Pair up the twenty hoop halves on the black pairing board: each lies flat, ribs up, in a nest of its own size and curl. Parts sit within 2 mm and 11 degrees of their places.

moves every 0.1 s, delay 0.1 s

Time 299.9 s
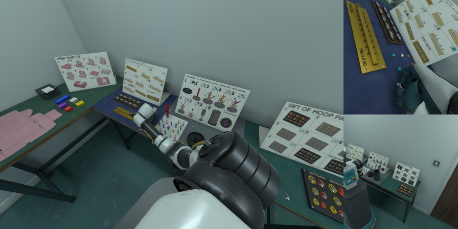C547 R461666394510599502486500599006t518531606i518562608m506543570r490540563l479540557e506624304 E452547

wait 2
R501498499
R501498498
R500498495
R499498492500501499500
R498498489500503500500
R496498487501505500500
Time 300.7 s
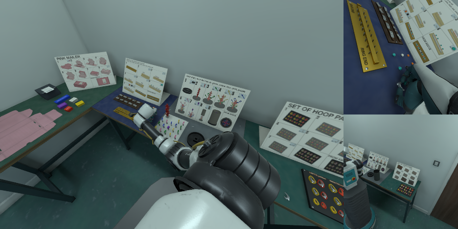C547 R461666392511599501486500599006t518531606i518562608m506543569r490541562l479540556e506625302 E452547

R493498484501507500500
R492498485500509500500
R492498488500508500500
R493498492500507500500
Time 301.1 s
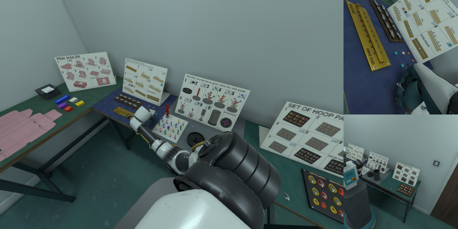C547 R459666388511599501494499600006t518531606i518562608m506543569r490541562l479540556e504626298 E452547

R494499495500505500500
R497499497500503500500
hold
hold
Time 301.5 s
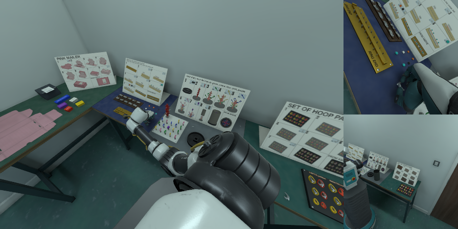C547 R457666385510599500503499600006t518532606i518562608m506543569r490541562l479540556e500625297 E452547

R499499498r500500499
Ri500499500r500500499
Rt500499500i500501500r500500501
Rt500496501i500503500r500500501
Rt500495501i500505500
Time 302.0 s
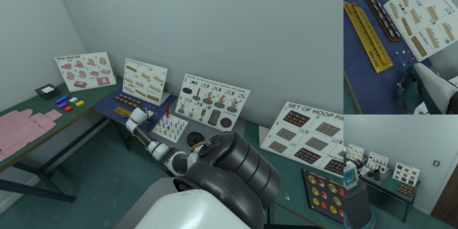C547 R456666385510599500503500600006t518531606i518562608m506543569r491541562l479540556e500625297 E452547

Rt500496500
Ri499503500
Ri499502500
hold
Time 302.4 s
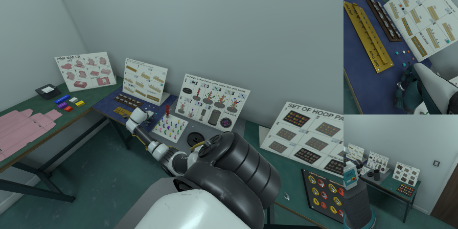C547 R456666385510599500503500600013t518526606i517566607m506543569r491541562l479540556e500625297 E452547

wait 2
R500495499t500505500i500496500m500500505r499499504l500499504
R500492499
R500488499i501495500
R501486499t500502500r500500501
